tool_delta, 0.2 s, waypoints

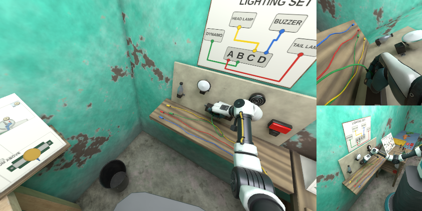R 344 565 510, 6 91 41, -79 -21 58, 1, tips 19 36 106, 18 57 109, 6 45 62, -10 43 56, -22 42 51. Base. Head 13 41. Camera 648, -1 68 73, 100 1 0

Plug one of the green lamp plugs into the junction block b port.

R499499501500500500506t500495500i499504500m500500500r500500499l500500500 B500500500 E500500
